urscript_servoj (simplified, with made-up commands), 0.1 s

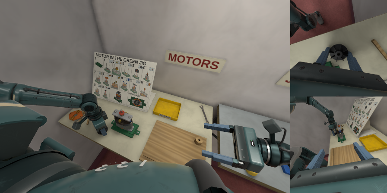R joints 52 69 -76 124 -40 35 -81, 339 -85 199, 1 95 -31, 100 -1 0, 92. L joints 85 83 -123 122 67 -59 14, 291 370 13, -1 0 -100, 51 86 0, 55. Torso joints 442. Base. Head 24 44. Camera 104 33 554, 66 29 -69, 41 -91 0
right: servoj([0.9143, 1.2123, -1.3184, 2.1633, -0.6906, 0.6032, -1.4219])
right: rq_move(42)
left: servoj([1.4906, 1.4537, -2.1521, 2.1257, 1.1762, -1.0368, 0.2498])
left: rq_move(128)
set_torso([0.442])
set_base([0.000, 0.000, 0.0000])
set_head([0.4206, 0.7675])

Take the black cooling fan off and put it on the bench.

right: servoj([0.9146, 1.2118, -1.3185, 2.1633, -0.6910, 0.6028, -1.4209])
left: servoj([1.4907, 1.4547, -2.1514, 2.1277, 1.1752, -1.0381, 0.2508])
left: rq_move(93)
set_head([0.4200, 0.7664])
